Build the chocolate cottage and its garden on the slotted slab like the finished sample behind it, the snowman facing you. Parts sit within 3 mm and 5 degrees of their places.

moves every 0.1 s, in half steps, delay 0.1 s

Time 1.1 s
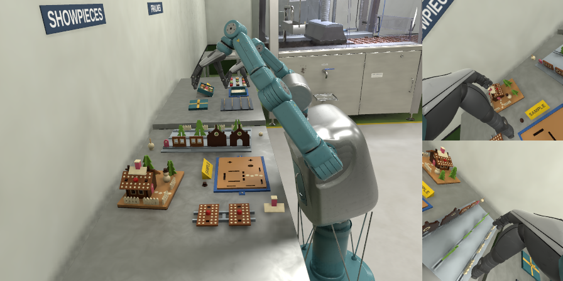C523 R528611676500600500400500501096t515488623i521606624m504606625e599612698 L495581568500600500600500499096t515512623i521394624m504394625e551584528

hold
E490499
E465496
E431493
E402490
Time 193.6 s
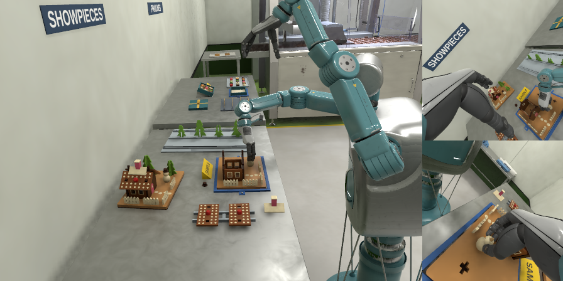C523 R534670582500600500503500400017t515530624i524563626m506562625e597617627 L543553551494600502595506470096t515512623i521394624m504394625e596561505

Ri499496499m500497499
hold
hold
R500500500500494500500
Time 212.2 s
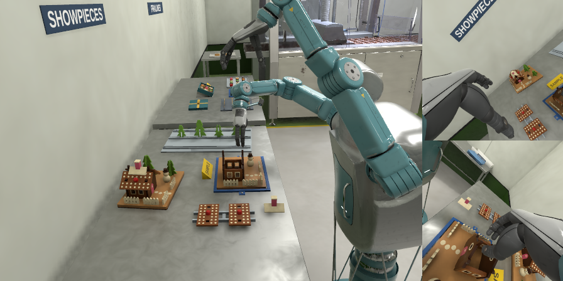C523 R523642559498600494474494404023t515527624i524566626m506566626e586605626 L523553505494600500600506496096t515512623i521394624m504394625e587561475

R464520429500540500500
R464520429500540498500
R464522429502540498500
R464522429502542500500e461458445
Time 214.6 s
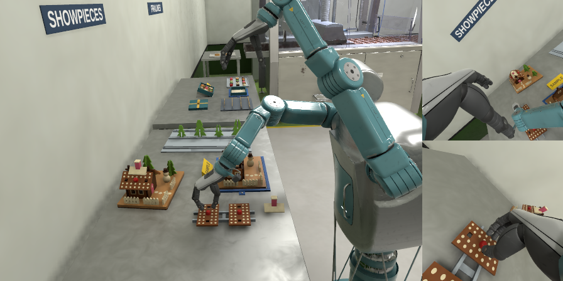C523 R488671491500600500400500505023t515527624i524566626m506566626e552606551 L523553506494600500600506496096t515512623i521394624m504394625e587561475

hold
hold
hold
hold
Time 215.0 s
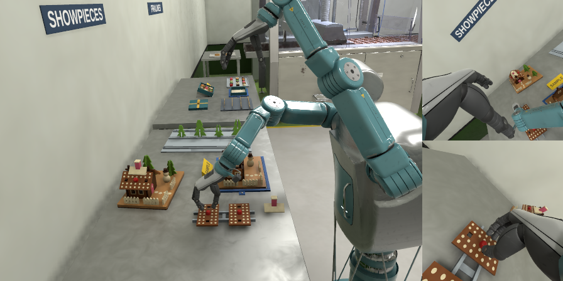C523 R488670491500600500400500505023t515527624i524566626m506566626e552607551 L523553506494600500600506496096t515512623i521394624m504394625e587561475

R500504500e497510505
R500510500500500502500e495518505 Le500500500
R500518500e495522505
R500522500e496524503 Le507498505
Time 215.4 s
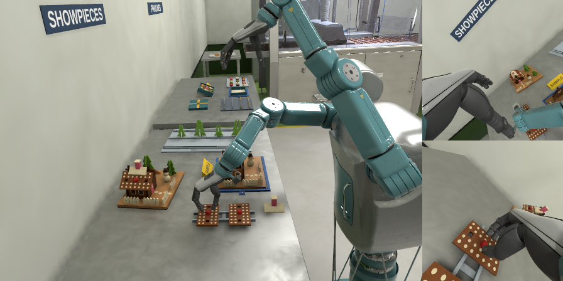C523 R488672491500600500400500504023t515527624i524566626m506566626e551608552 L523553505494600500600506496096t515512623i521394624m504394625e586561474

R500522500e496524501
R500516500e496520501
R500508500e498514502
Le500500500
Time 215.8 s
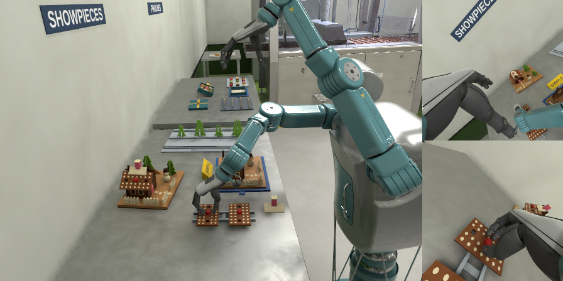C523 R488676491499600500400499505023t515527624i524566626m506566626e551613552 L523553506494600500600506496096t515512623i521394624m504394625e587561475

hold
hold
Rt500505500i500494500m500495500
hold
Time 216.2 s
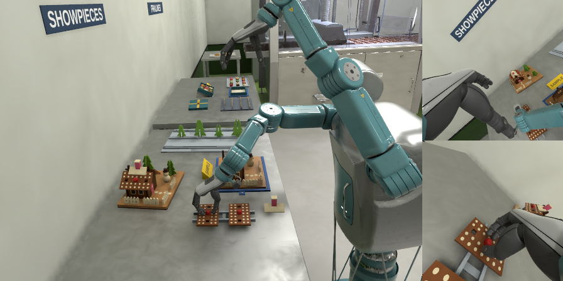C523 R488676491499600500400499505022t515528624i524565626m506565626e551614553 L523553505494600500600506496096t515512623i521394624m504394625e587561475

Ri500494500m500494500
Rt500504500i500495500m500494500
Rt500504500
Rt500502499i499498499m500499499
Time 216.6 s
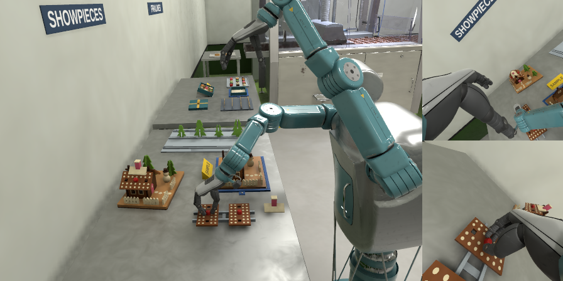C523 R488676491499600500400499505012t515532625i524559626m506560626e551614553 L523553505494600500600506496096t515512623i521394624m504394625e587561475

Rt500507498i499497499m500497498
Rt501511496i499495498m500495497
Rt501513496i499494498m500494497
R500496500t501513496i499493498m500493497
R500490500e499506504
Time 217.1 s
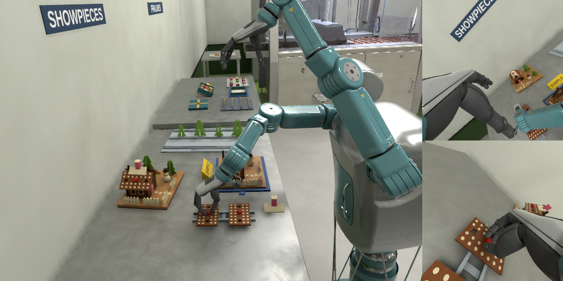C523 R488676491499600500400499505010t515533624i524558625m506559625e551614552 L523553505494600500600506496096t515512623i521394624m504394625e587561475

R500480500e499506504
R500480500e499504504 Le500500500
R500484500e498504502
R498494500
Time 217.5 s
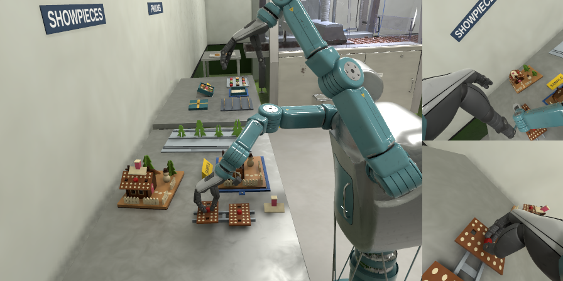C523 R488672491499600500400499505009t515533624i524557626m507559625e550615553 L523553506494600500600506496096t515512623i521394624m504394625e588561475

hold
R500498502
hold
hold
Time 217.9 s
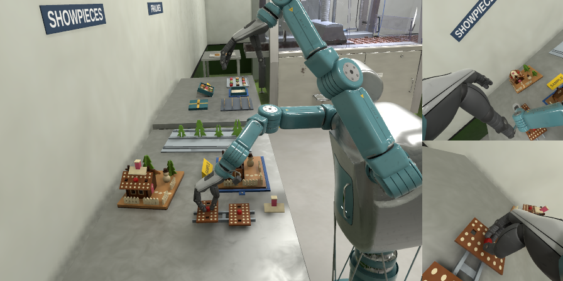C523 R488672491499600500400500505009t515533624i524557626m507559625e550615554 L523553505494600500600506496096t515512623i521394624m504394625e587561475

R500498500
R500492500e498506498
R500480500
R500468500
R500448500
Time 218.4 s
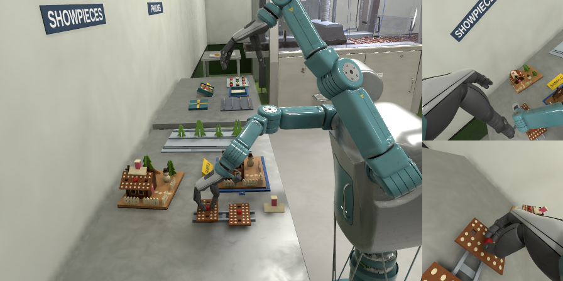C523 R488669491499600500400499505009t515533624i524557626m507559625e550615554 L523553505494600500600506496096t515512623i521394624m504394625e586561474

R500432500
R500422500
R500420500
R502420500
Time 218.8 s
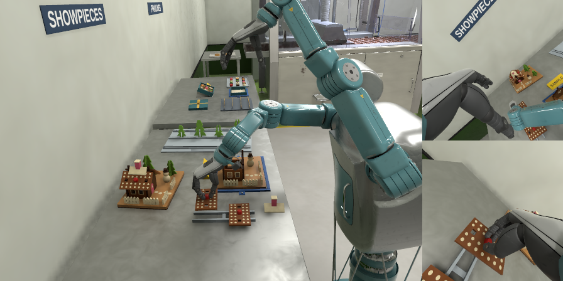C523 R488657491499600500400499505009t515533624i524557626m507559625e551610554 L523553505494600500600506496096t515512623i521394624m504394625e586561474

R503424506500502498500e511458494
R504434515497508496500 Le505500503
R507448529495514497500
R510468549493522493500
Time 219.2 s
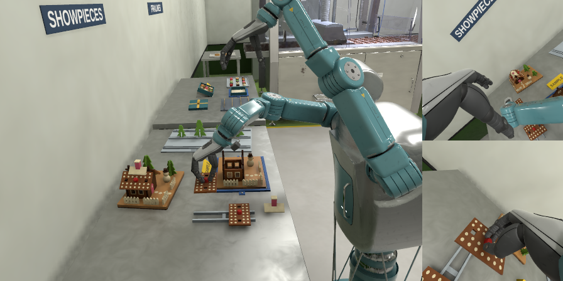C523 R489642493501600499400501507009t515533624i524557626m507559625e553601553 L523553506494600500600506495096t515512623i521394624m504394625e587561475

R514484565490528489500
R520494576488532490500
R521498580488534488500e503494570
R519502580488536488500e505496570
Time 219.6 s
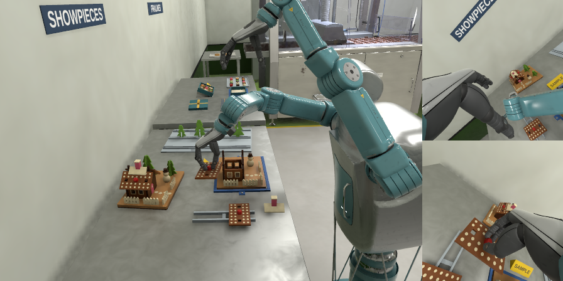C523 R493637507506599490404508528009t515533624i524557626m507559625e553599568 L523553506494600500600506496096t515512623i521394624m504394625e587561475

R519500580488536488500e507500568
R521502580486536488500e509504567 Le502500502
R521502582486536486500e513504567
R521500582488536486500
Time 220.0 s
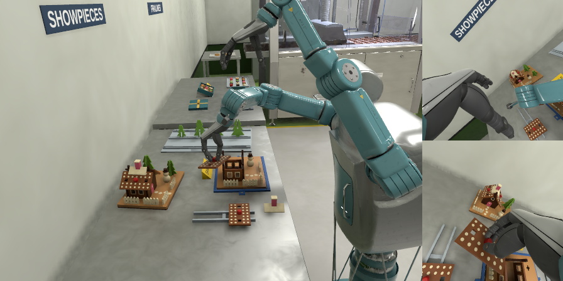C523 R496637521510597480414518547009t515533624i524557626m507559625e554599579 L523553505494600500600506496096t515512623i521394624m504394625e586561474

R521500582488534488500
R521502580488534488500
R521502582488536488500
R523502581488536486500
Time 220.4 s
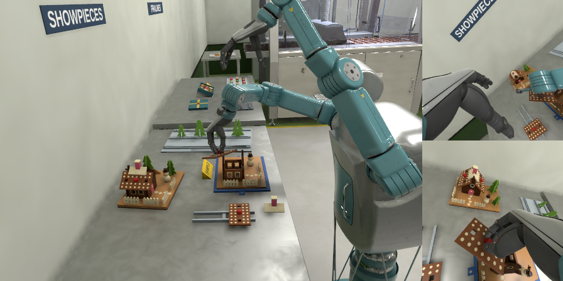C523 R501638537511594468431531565009t515533624i524557626m507559625e558601592 L523553505494600500600506496096t515512623i521394624m504394625e587561475

R523502579486536486500
R521502580486536488500t502513496e531506556
R521502582488534488500e535504553
R523500581488534488500
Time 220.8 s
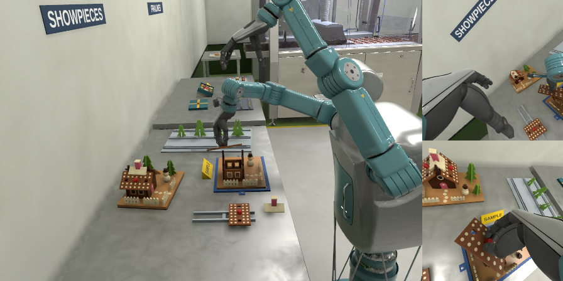C523 R506638554509589455453543577009t515533624i524557626m507559625e564604605 L523553506494600500600506496096t515512623i521394624m504394625e587561475

R523500579488536488500
R523502579488536488500
R523502579488536488500
R522504575488534488500
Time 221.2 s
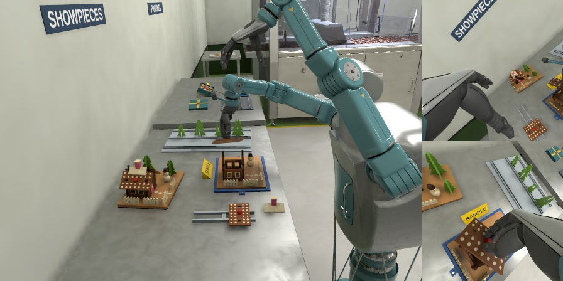C523 R510638570504584446477554581009t516533624i524557626m507559625e572606615 L523553506494600500600506496096t515512623i521394624m504394625e587561475

R521508568488532488500
R517520546490526489500
R513532520493520493500
R506546489495512497500e507514509
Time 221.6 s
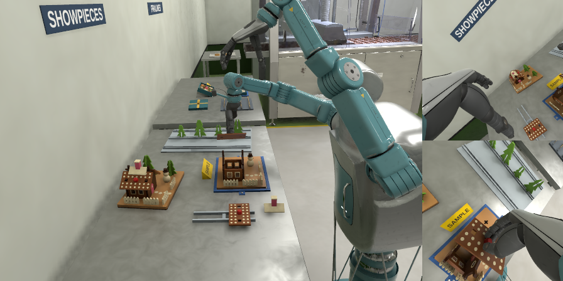C523 R515641584497578438502562578009t516533624i524557626m507559625e579610623 L523553506494600500600506496096t515512623i521394624m504394625e587561475

R501554467498506498500
R499554458
R500548460
R500534472
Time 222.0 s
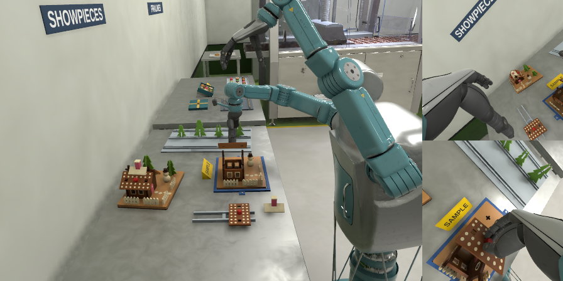C523 R515650578495577437506563577009t516533624i524557626m507559625e579613623 L523553505494600500600506496096t515512623i521394624m504394625e587561475

R499520482
R500510490
R499504496
hold
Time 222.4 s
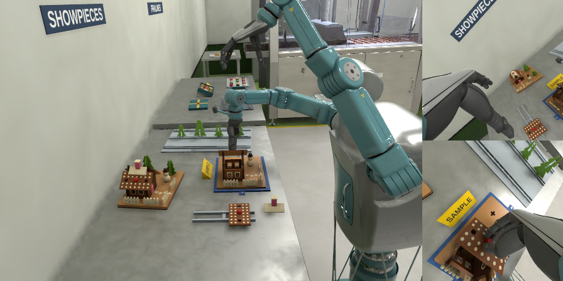C523 R515655574495577437506563577009t516533624i524557626m507559625e577615622 L523553506494600500600506496096t515512623i521394624m504394625e587561475

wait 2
R500500498
R500502498498500502500
R501504496
R501506496
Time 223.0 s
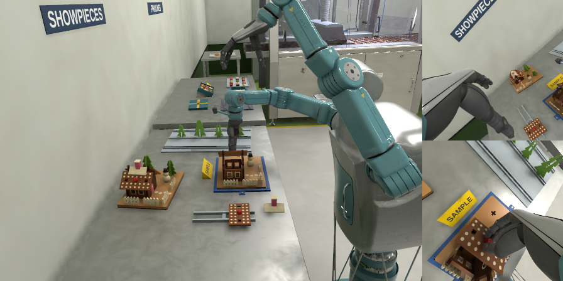C523 R515656573495577437506564577009t516533624i524557626m507559625e577615622 L523553505494600500600506496096t515512623i521394624m504394625e587561475

R499506494
R499506494
hold
R500502498
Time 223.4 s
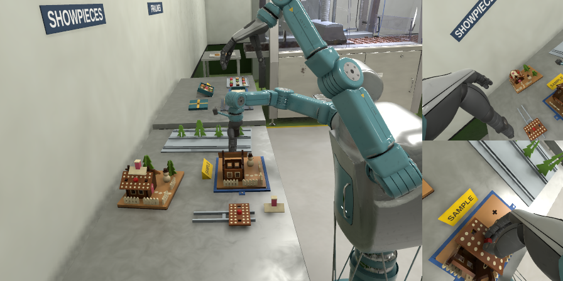C523 R515657572494577436505564577009t516533624i524557626m507559625e577615622 L523553505494600500600506496096t515512623i521394624m504394625e587561475

hold
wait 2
R502502500
R502504498
R500504498
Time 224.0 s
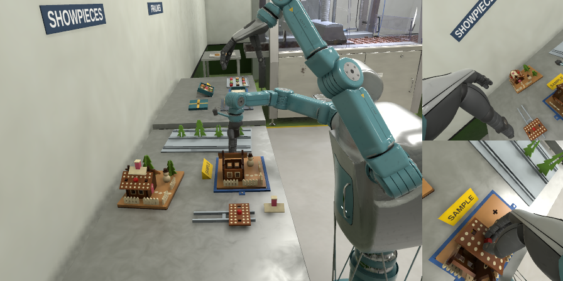C523 R515657572494577436505564577009t516533624i524557626m507559625e577616622 L523553506494600500600506496096t515512623i521394624m504394625e587561475

R500504498t502510497i499495498m499495498
Rt501503499i500498499m500498499
Rt500499500i500501500m500501500
Rt500499500i500501500
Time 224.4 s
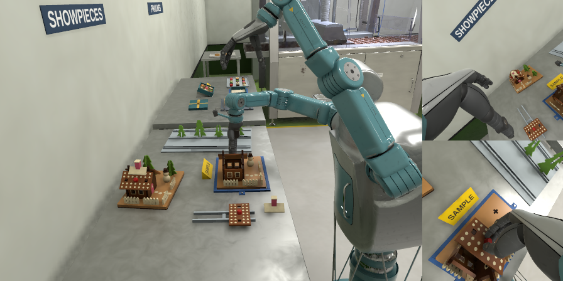C523 R515658572494577436505564577011t516532624i525558625m506559625e577616621 L523553506494600500600506496096t515512623i521394624m504394625e587561475

Rt500498500i500502500m500502500
Rt500498500i500502500m500503500
Rt500495500i500507500m500506500
Rt500496500i499507500
Rt500498500
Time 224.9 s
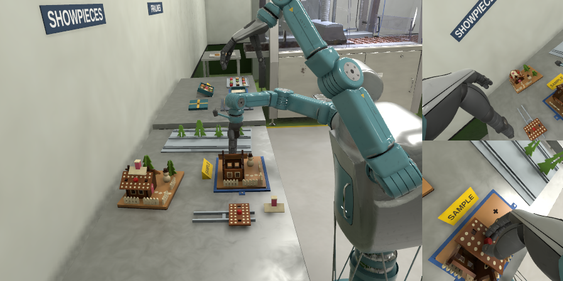C523 R515658572494577436505564577020t516528624i525563626m507564625e577616621 L523553505494600500600506496096t515512623i521394624m504394625e587561475

Ri499502500
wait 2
R500498502
R501496506
R500484514
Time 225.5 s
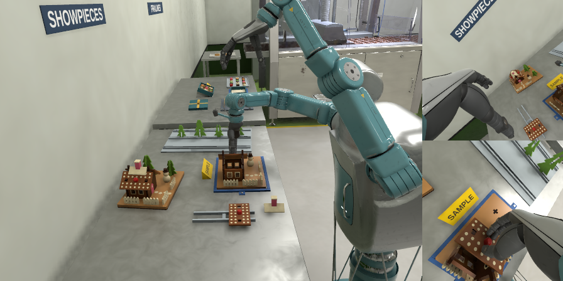C523 R515658572494577436505564577024t516527624i524567626m507567625e577616622 L523553505494600500600506496096t515512623i521394624m504394625e587561475

R502470524
R503456534
R504448538502496502500
R504452524505492503500
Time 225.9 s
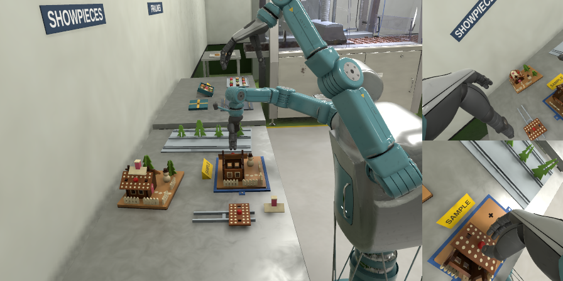C523 R516651577494577436505564577024t516527624i524567626m507567625e579614623 L523553506494600500600506496096t515512623i521394624m504394625e587561475

R500462502505486505500
R499478470507478507500e488480488
R499492445511470508500
R499502429514466510500
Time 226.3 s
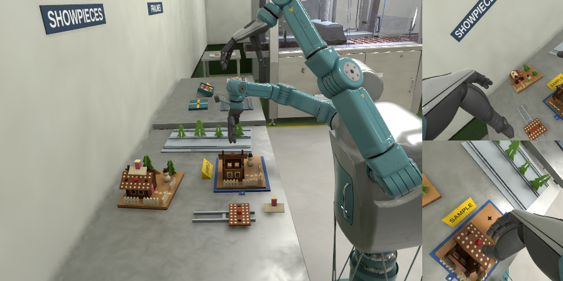C523 R516645574500581441490559580024t516527624i524567626m507567625e577610621 L523553506494600500600506496096t515512623i521394624m504394625e587561475

R498506425514464512500
R498508423512464512500
R500508421512464512500
R500508421514466512500
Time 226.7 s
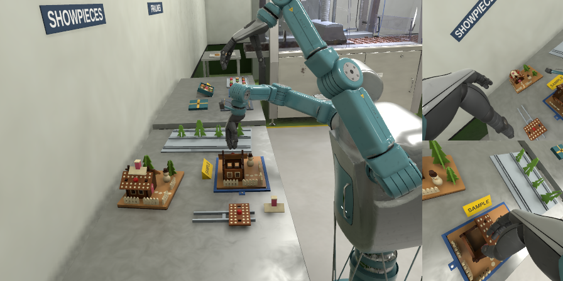C523 R516646561506586449468550580024t516527624i524567626m507567625e572609616 L523553506494600500600506496096t515512623i521394624m504394625e587561475

R500506421514466512500
R500506421512464512500e468486454
R500508421512464512500
R500508423514464512500
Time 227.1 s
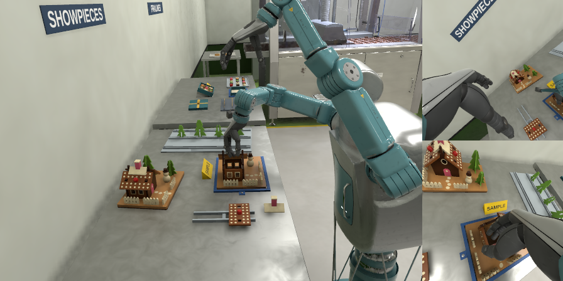C523 R516648544511591460444539573024t516527624i524567626m507567625e565607607 L523553505494600500600506496096t515512623i521394624m504394625e587561475

R500508423514464512500
R500506421512464512500
R502508421512464510500
R502508421512466510500e478488441
